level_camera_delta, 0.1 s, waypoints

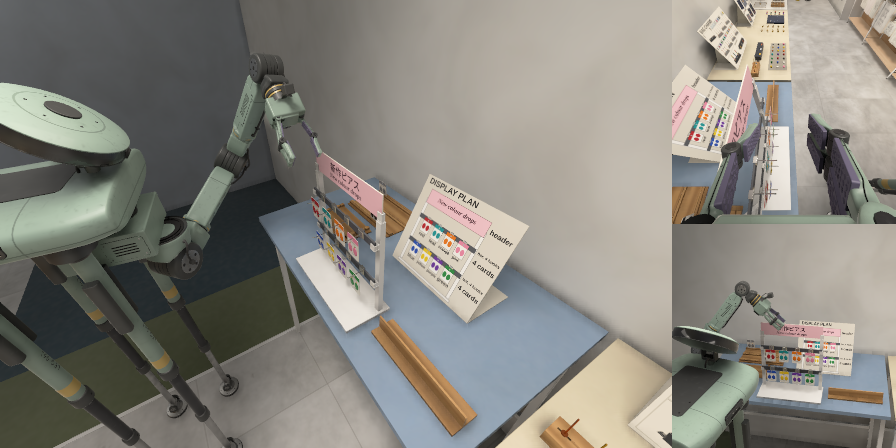R -98 295 689, 36 66 -66, -87 -1 -49, 60. Base. Camera 747, -4 60 80, 100 7 0

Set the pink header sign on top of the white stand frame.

done
